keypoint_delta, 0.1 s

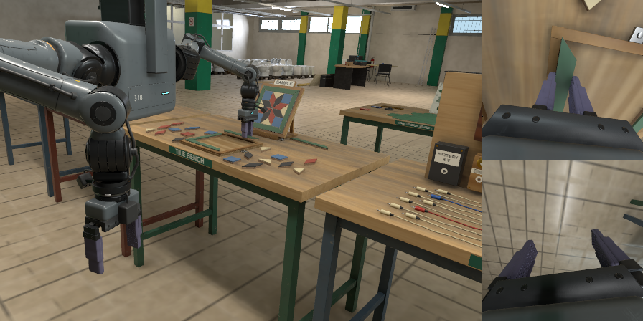R -229 405 647, 0 100 0, 41 0 91, 94. L 47 413 1738, 0 100 0, -70 0 -72, 26. Base. Camera 460, 1 30 95, 100 -5 0

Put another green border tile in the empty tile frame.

R500500500 L494502503517500519481500482 B500500500
